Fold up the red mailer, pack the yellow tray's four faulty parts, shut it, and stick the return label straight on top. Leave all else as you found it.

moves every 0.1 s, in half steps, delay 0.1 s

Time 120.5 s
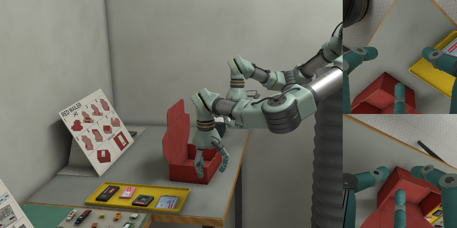C516 R566642707493598479473478406038t500473646i523513647m477514646e633610747 L527651604502600508437507423073t500545647i538478647m461477647e578588547

R579486501495498496500e547494540 L546504387492526503500
R549490502497498497500 L546504391494526504500
L543504394495524502500
L539502404495522502500
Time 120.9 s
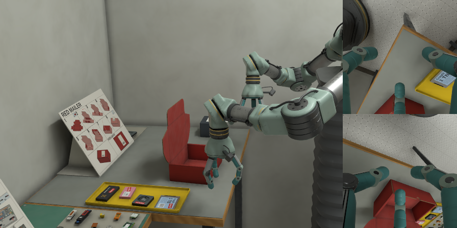C516 R579640708495597477474476406038t500473646i523513647m477514646e640609753 L536652583501600503425503434073t500545647i538478647m461477647e588587530

L534502419495518502500
L522500449496512500500
L511498476
hold
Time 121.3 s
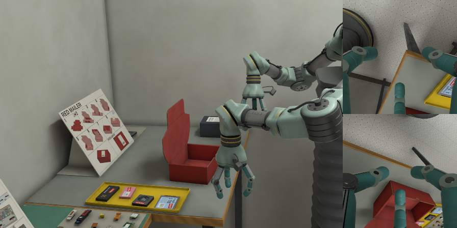C516 R579640707495597477474476406038t500473646i523513647m477514646e639609753 L541653569500600500418500442073t500545647i538478647m461477647e594584523

hold
hold
hold
hold
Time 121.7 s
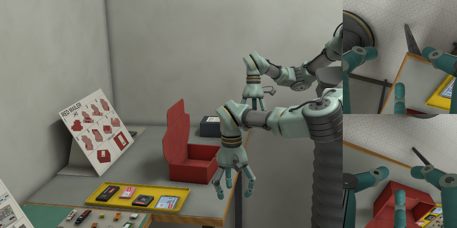C516 R579640708495597476474476406038t500473646i523513647m477514646e639609753 L541653569501600500418501442073t500545647i538478647m461477647e594584523

L501498503
hold
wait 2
L502498501 B500501499
R502498501 B504505493
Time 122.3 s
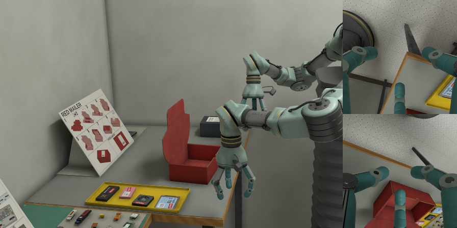C516 R579640708495597476474476407038t500473646i523513647m477514646e640609753 L541653569501600500418501442073t500545647i538478647m461477647e593585523

B511513482
B519522469
B526531457
B533538447
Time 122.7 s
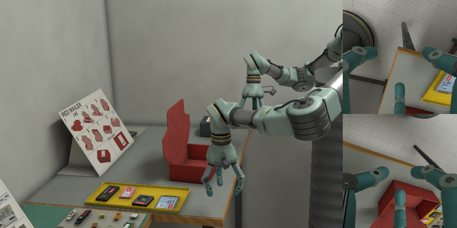C516 R577640709493597477466476409038t500473646i523513647m477514646e640609748 L527653575500600500414500449073t500545647i538478647m461477647e575585524

B539543439
B542547434
B543548431
B544548430
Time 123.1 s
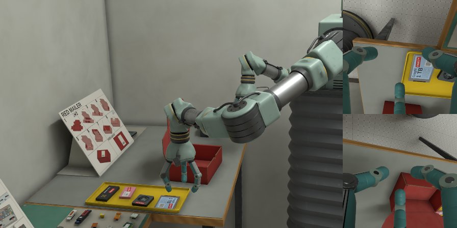C516 R570640711489597479449476417038t500473646i523513647m477514646e641609738 L495654589501600500406501467073t500545647i538478647m461477647e533585531

B542546433
B539543438
B534538446
B527531455
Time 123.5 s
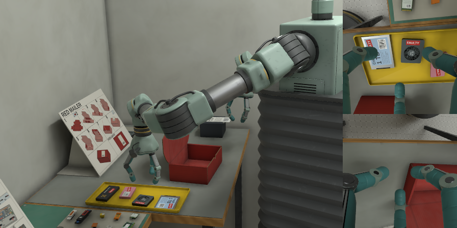C516 R565640715486597481434476428038t500473646i523513647m477514646e640609729 L468654609501600500401501485073t500545647i538478647m461477647e495585545

B520523467
B512515479
hold
hold
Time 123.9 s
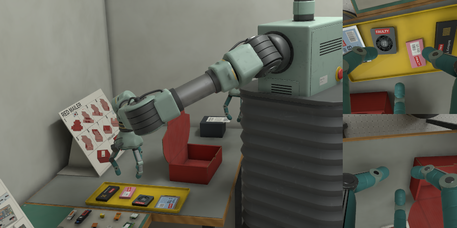C516 R563640717484597482430476433038t500473646i523513647m477514646e640609725 L459654618501600500400501492073t500545647i538478647m461477647e482584551

hold
hold
R496500500
hold
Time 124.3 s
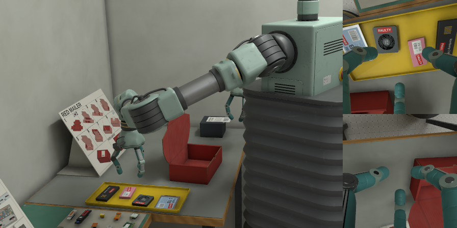C516 R565640717484597482430476433038t500473646i523513647m477514646e639609725 L461653618500600500400500492073t500545647i538478647m461477647e482585551

hold
hold
hold
hold
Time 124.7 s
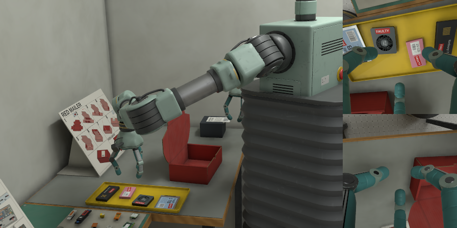C516 R564640717484597482430476433038t500473646i523513647m477514646e639609725 L460653617501600500400501492073t500545647i538478647m461477647e482585551

hold
hold
Le495492507
Le489476506
